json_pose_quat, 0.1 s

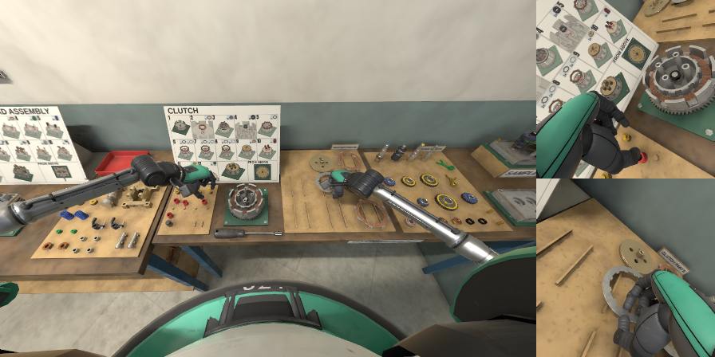R 459 -272 24, 2 -1 -100, 100 -4 2, 2, tips 18 33 106, 19 58 109, 6 43 72, -10 40 63, -22 40 58. L 446 191 79, -1 0 -100, -80 60 1, 20, tips 15 -22 125, 15 -71 126, 6 -44 75, -10 -40 66, -21 -39 60. Base. Head -3 51. Camera 80 -4 595, 62 -3 -78, -5 -100 0
{"right": {"position": [0.459, -0.272, 0.024], "rotation": [0.012, 0.720, 0.694, 0.004], "gripper": 0.002, "thumb": [0.018, 0.033, 0.106], "index": [0.019, 0.058, 0.109], "middle": [0.006, 0.043, 0.072], "ring": [-0.010, 0.040, 0.063], "little": [-0.022, 0.040, 0.058]}, "left": {"position": [0.446, 0.191, 0.079], "rotation": [0.006, 0.447, -0.894, -0.004], "gripper": 0.020, "thumb": [0.015, -0.022, 0.125], "index": [0.015, -0.071, 0.126], "middle": [0.006, -0.044, 0.075], "ring": [-0.010, -0.040, 0.066], "little": [-0.021, -0.039, 0.060]}, "base": [0.000, 0.000, 0.000], "head": [-0.051, 0.888]}

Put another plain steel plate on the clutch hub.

{"right": {"position": [0.459, -0.272, 0.035], "rotation": [0.023, 0.719, 0.694, 0.014], "gripper": 0.000, "thumb": [0.018, 0.035, 0.105], "index": [0.020, 0.053, 0.106], "middle": [0.007, 0.043, 0.069], "ring": [-0.010, 0.040, 0.061], "little": [-0.020, 0.040, 0.056]}, "left": {"position": [0.446, 0.192, 0.079], "ring": [-0.010, -0.041, 0.066], "little": [-0.021, -0.039, 0.059]}, "head": [-0.053, 0.886]}
